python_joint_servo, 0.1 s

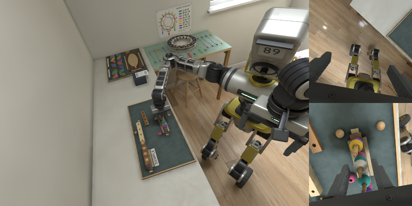R joints 100 84 -109 117 -93 82 -30, 351 -376 91, 0 0 -100, -89 45 0, 42. L joints 157 20 -126 77 -31 103 -137, 382 130 467, 0 0 -100, 0 -100 0, 110. Torso joints 383. Base. Camera 719 132 891, -38 -58 -72, -73 66 -15
right.servo_j([1.754, 1.461, -1.895, 2.042, -1.618, 1.434, -0.526])
right.gripper.move(0.042)
left.servo_j([2.744, 0.355, -2.202, 1.348, -0.540, 1.793, -2.396])
left.gripper.move(0.110)
torso.move(0.383)
base.move(0.000, 0.000, 0.000)

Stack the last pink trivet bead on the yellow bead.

right.servo_j([1.783, 1.464, -1.859, 2.046, -1.587, 1.491, -0.545])
